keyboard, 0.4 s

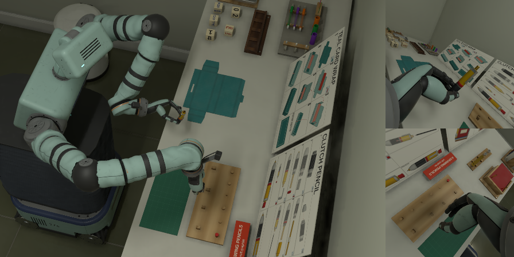R 65 1627 842, 21 79 58, -8 61 -79, 22, tips 13 22 105, 18 57 105, 4 57 105. L -12 1657 1089, 75 26 -61, -63 1 -77, 10, tips 13 -28 104, 17 -50 106, 3 -50 104. Base. Camera 1777, 2 84 54, 100 -2 0

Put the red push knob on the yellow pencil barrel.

R> d22 f18 s57 k19 q28 l8 z2 thumb 0 -1 0 index 0 1 0 middle 0 1 0 L> x10 middle 0 -1 1
